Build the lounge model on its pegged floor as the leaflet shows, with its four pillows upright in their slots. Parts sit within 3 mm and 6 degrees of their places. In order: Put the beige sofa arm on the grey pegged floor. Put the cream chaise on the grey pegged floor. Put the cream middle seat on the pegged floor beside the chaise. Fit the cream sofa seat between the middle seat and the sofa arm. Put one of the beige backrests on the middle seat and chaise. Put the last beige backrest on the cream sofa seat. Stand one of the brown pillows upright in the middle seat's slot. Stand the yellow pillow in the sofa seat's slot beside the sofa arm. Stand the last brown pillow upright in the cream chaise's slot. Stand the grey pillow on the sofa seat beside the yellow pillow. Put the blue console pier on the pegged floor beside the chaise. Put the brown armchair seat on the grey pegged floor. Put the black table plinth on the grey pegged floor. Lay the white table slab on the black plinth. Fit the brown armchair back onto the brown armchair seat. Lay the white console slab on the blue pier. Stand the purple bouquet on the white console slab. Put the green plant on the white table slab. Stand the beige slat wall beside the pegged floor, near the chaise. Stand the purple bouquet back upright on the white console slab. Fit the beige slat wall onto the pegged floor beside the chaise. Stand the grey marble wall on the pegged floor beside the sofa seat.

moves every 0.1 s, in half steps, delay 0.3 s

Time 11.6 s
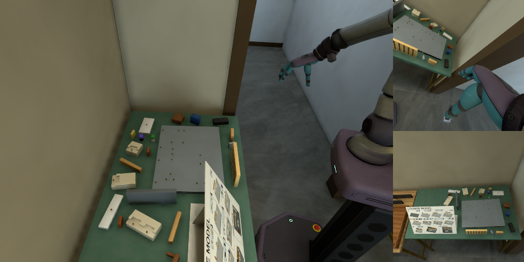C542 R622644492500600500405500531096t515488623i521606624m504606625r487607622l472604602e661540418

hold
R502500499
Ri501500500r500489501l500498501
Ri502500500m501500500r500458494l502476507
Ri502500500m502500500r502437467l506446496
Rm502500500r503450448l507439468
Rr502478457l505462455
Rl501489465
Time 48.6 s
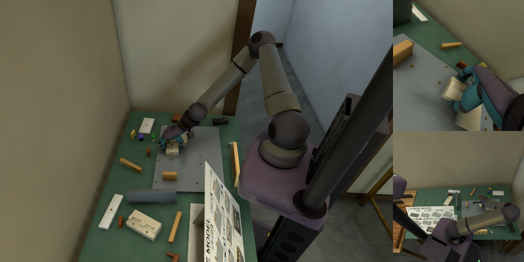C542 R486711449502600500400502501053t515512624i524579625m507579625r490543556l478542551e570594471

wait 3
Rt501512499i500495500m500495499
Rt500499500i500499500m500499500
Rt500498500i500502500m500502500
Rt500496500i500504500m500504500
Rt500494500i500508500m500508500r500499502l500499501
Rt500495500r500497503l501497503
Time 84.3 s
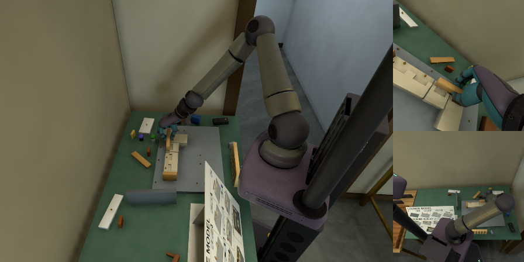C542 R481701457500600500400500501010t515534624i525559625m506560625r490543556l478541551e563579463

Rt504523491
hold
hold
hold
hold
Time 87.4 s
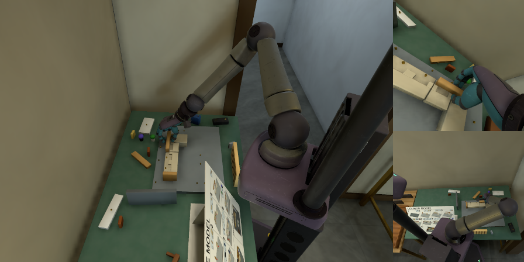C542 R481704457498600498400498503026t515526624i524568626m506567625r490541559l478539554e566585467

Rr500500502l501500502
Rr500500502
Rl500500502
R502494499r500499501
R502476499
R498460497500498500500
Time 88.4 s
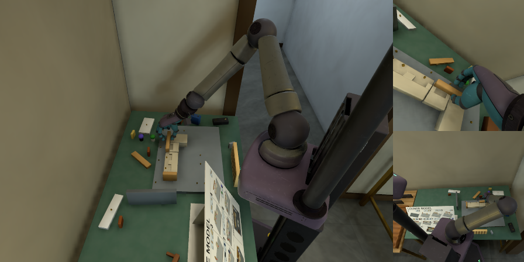C542 R481700456498600498400498502025t515526624i524567625m506567625r490540566l479539560e566582465

R437496471502460499500
R437504471502458499500
R437510471500458500500
R437512471500458500500
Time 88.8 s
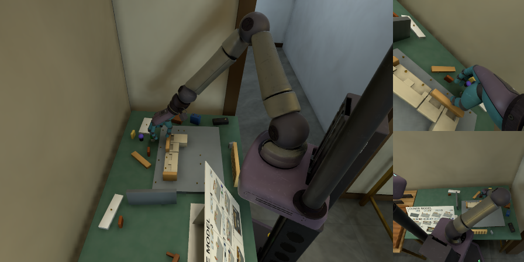C542 R473695453499600499402498482035t515522624i524572626m506572625r490540566l479539560e556575458

R440514472502460499500
R440516472503460500500
R440522472503460500500
R444526474501460502500
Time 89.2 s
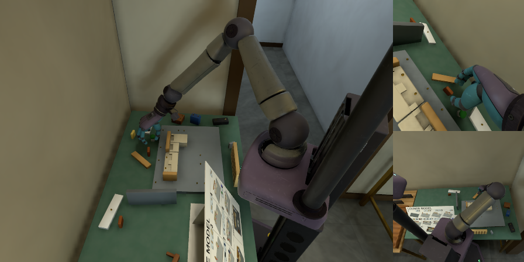C542 R461697448500600499410499457036t515522624i524572626m506572625r490540566l479539560e544578455

R455530478500464500500e439552484
R467532485500470500500e453550489
R481530491501480502500
R492524496501488502500
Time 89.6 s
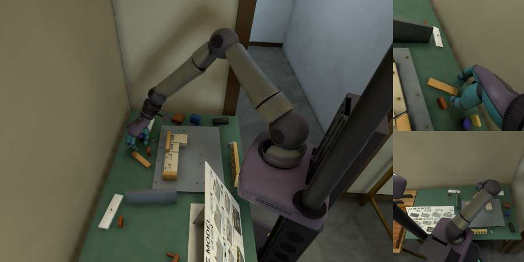C542 R450701443500600500423500436036t515522624i524572626m506572625r490540566l479539560e532586452

R499514498
R502506499500498500500
hold
hold
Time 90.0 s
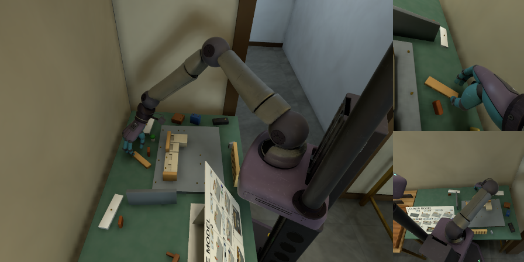C542 R447706442500600500431500427036t515522624i524572626m506572625r490540566l479539560e526593451

hold
hold
hold
R503496500
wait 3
R500514500
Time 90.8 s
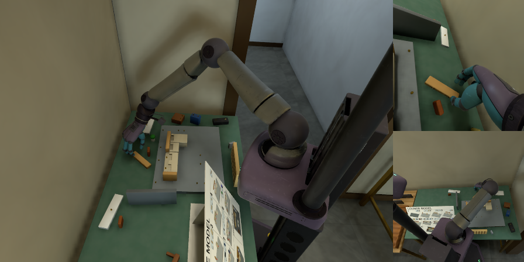C542 R447707442500600500432500427036t515522624i524572626m506572625r490540566l479539560e526594451

R500526500t500504500i500496500m500496500
R502536499
R502536499t500501500i500499500m500501500
R502530499t500506499i500497499m500498499r500500499l500500499
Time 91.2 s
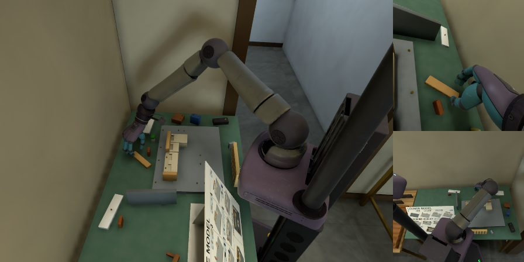C542 R447708442500600500432500427035t515522624i524572626m506572625r490540566l479539560e526595452

R502522499t500499500i500499500m500501500r499500500l501500500
R502512499t500505499i499496499m500497500r500500499l500500499
Rt500510498i499494499m500495499r500500497l501500498
Rt501514496i499493498m500493498l501500497
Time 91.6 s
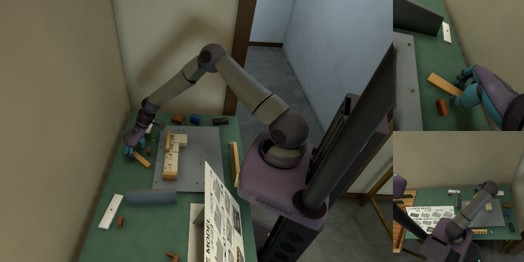C542 R447714442500600500432500427027t516527624i524568625m506570624r490540566l479539559e524600453

Rt500506498i500496499m500497499r500500497
Rt500501500m500500501r500500497l500500498
Rt500499501i500499500m500500501r500501498l500501499
Rt500499501
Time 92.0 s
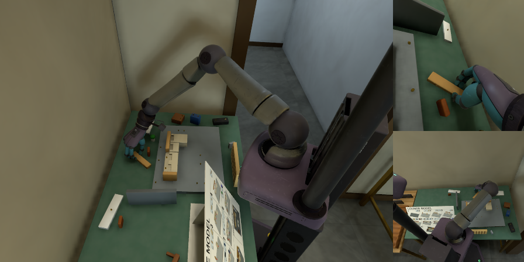C542 R447715442500600500432500427016t516534622i523564624m506565623r490540563l479539557e524601453

R503502500r500501500
Rt500501500i500498500
Rt500502500m500499500l500500499
Rt500503499m500498499r500500499
R502498499t500504499i500497499l500501499
Rt500505498m500497499r500501499
Rt500507498i499496499r500501499l500501499
Rt501508498m500497499r500501499
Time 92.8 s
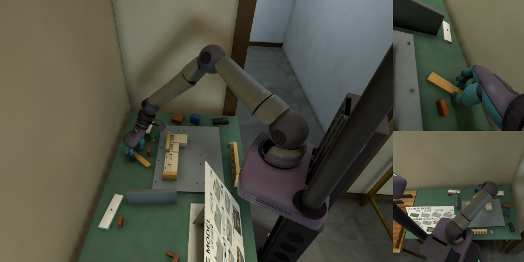C542 R447715442500600500431500427014t516535622i523563625m506564624r490541561l479540555e524601453

Rt501508497i499497499r500500498
Rt501509497i499496499m500496498l500500499
Rt501511496r499500499
Ri500495499m499495498r499501499l500500499
Rt502513495i500495498l500500499
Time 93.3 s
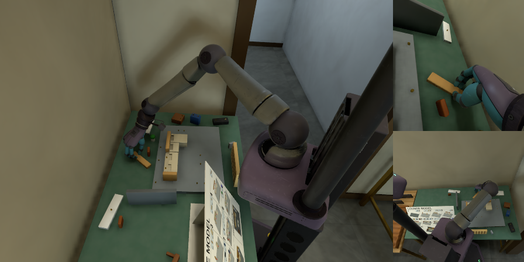C542 R447715442500600500432500427012t516535622i523561624m506563624r490542559l478541554e524600453

Rt501510497i500497499m500496499
Rt500499500i500503500m500502500r500500502l501500502
Rt500489502i500510501m500507501r500498506l501498505
Rt499486502i501511501m500509501r500499504l500499504
Rt499486502i501510501
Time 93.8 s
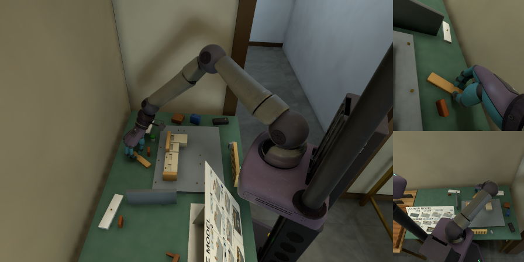C542 R446714442500600500431500427012t516535622i523561624m506563624r490542558l478541552e524600453

Rt500493501i500504501r500500502l500500502
Rt500498500i500501500
hold
R503490500r500500502l501500501
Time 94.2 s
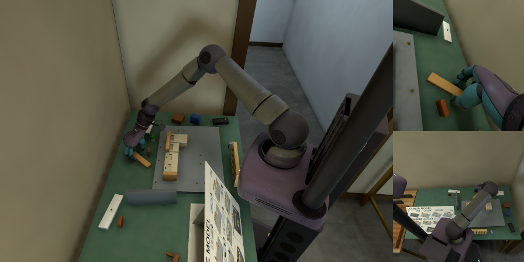C542 R447715442500600500432500427034t515523624i524572625m506572625r490541562l478540557e524601453

R503476500l501500501
R503464500
R503458500r500499501
R502466499
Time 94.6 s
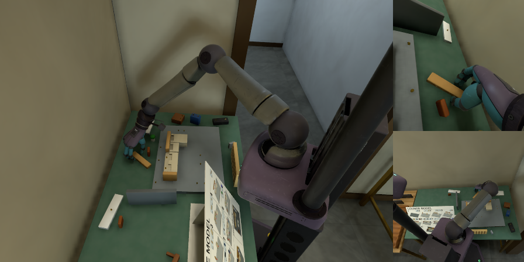C542 R447714442500600500432500427037t515521624i524572625m506573625r490541564l478539559e524600453

hold
R502492499
hold
hold
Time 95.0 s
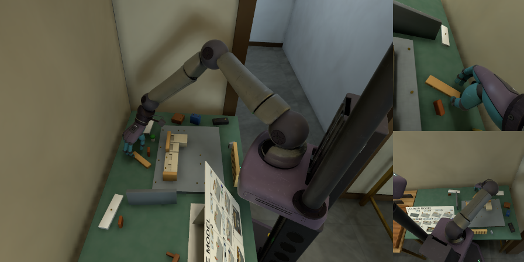C542 R447708442500600500432500427036t515521624i524573625m506573625r490540566l479539559e526595452

R503496500
R503494500
hold
R502496499
hold
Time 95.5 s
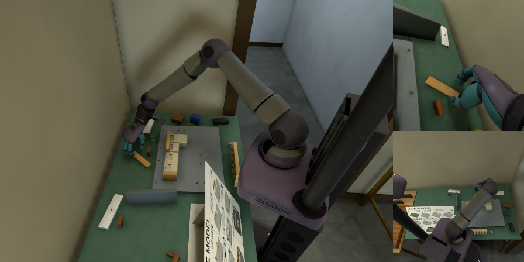C542 R447707442500600500432500427036t515521624i524573625m506573625r490540566l479539559e526595452

hold
R502512499500498500500
R500526497500496500500t500505500i500496500m500496500
R500536497500496500500
R499536498500496500500i500496500m500496500
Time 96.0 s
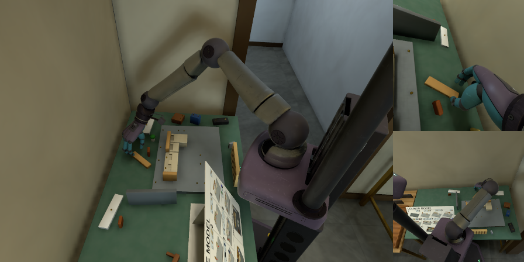C542 R447707442500600500432500427036t515521624i524573625m506573625r490540566l479539559e526594452

R502528499t500505499r500500499
R502522499t500499500i500501500m500501500r501500500
Rt500505499i500498500m500497500r500500499
Rt500498500i500499500m500499500r500500501
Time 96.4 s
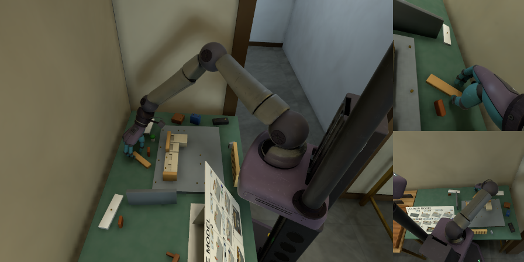C542 R446712442500600500433500426028t515526624i524569625m506569625r490540566l479539559e524599452

Ri500499500
Rt500502500i500496500m500496500
hold
Ri500496500m500495500r500500499
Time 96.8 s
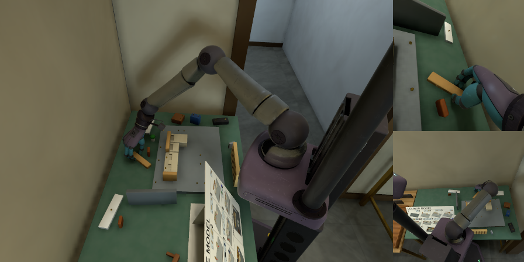C542 R446715442500600500434500425024t515528624i524567625m506567625r490540566l479539559e524601453

Rt500502500i500499500m500499500
Rt500506499i499498500m500498499r500500498l500500499
Rt501507498i499497499m500496498r500500498l500500498
Ri499496499r500500497l500500498
Rr500501498
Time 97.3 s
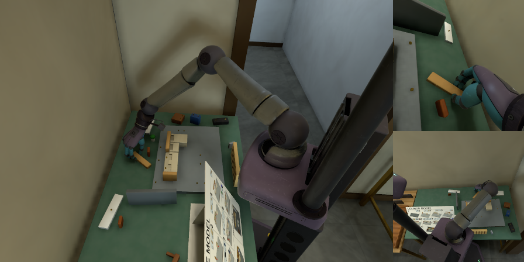C542 R446715441500600500434500425021t515528624i524564625m506564626r490540566l479539559e524601453

Rt500504500r500501498l500500499
Rm500498500
R502498499t500503500
R502500499t500504499i500498499m500497499r500500499l501500499
Rt500505498i500498499
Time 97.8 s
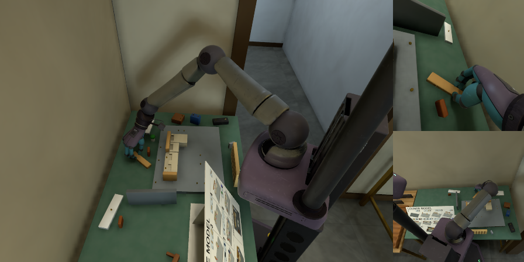C542 R446714441500600500434500425013t516534623i523561625m506562624r490541562l478539557e524601453

Rt500506498i500498500m500496499r500501498l500501498
R502498499t500507498i500498500
Rt500509497m500495498
Rt501510497i500497499r500500499
Rt501511496m499494497r500500499l501500499
Rt501512496i499496498
Rt501509497i499498499m500495498
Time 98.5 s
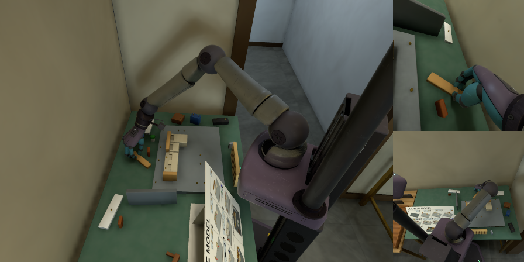C542 R446714441500600500434500425012t516534623i523559624m506561625r490542560l478540555e524601452

Rt500500499i500504500m500502499r500500502l500500502
Rt500490501i501511501m500509500r500499505l500499504
Rt499487502i501512502m500510501r500500504l500499503
Ri501509501r500500503
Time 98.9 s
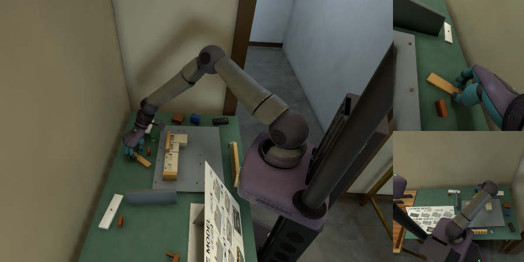C542 R446714441500600500434500425012t515534623i523559624m506562625r490542559l479540554e524601452

Rr500500502l500500502
Ri500501500m500501500
hold
Rr500499501
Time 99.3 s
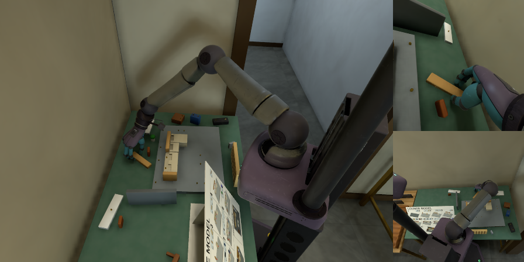C542 R446714441500600500434500425033t515523625i524571626m506571625r490541564l479539557e524601452

hold
R503490500
R503478500
R503466500
R503460500
R503466500
